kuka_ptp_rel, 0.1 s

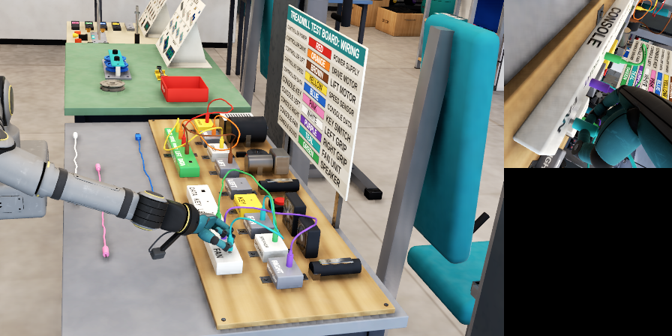R joints 92 92 69 91 -16 16 -153, 558 -265 861, 78 -36 -51, 41 91 0, 1, tips 14 29 90, 15 47 91, 5 38 52. Torso joints 577. Base. Camera 237 -1442 1542, 26 89 -38, 96 -25 7

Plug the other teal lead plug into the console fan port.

PTP_REL {A1 -0.10, A2 0.49, A3 -0.07, A4 -0.31, A5 -0.16, A6 0.01, A7 -0.26}
GRIP(0.0)
